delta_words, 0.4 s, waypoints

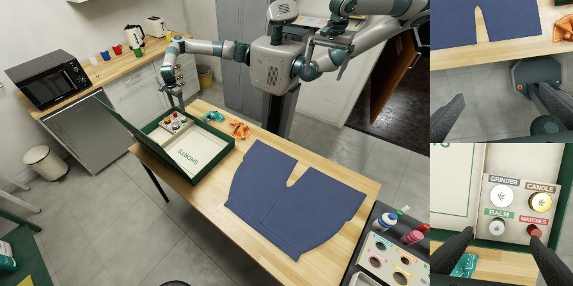R -339 813 1087, -1 100 0, -75 -1 66, 98. L 422 496 822, 0 100 0, -75 0 66, 128. Base. Camera 978, -8 74 67, 99 11 0

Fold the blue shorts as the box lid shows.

R right 125 up 38 near 17 tipaway 0 open 12 L right 0 tipaway 0 B500500500
